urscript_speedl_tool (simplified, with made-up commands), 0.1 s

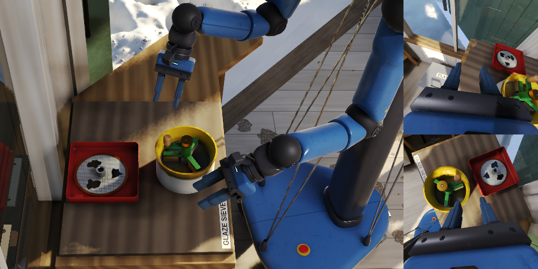R -18 1300 1202, -20 86 -47, -97 -12 19, 42. L 77 1303 903, -81 55 -19, -23 0 97, 43. Camera 1507, 4 77 64, 100 -6 0

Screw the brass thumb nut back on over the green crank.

right: speedl(in_tool([-0.050, 0.076, -0.041, -0.25, 0.45, 0.51]), a=5)
right: rq_move(141)
left: speedl(in_tool([0.000, 0.000, 0.000, 0.00, 0.00, 0.00]), a=5)
left: rq_move(138)
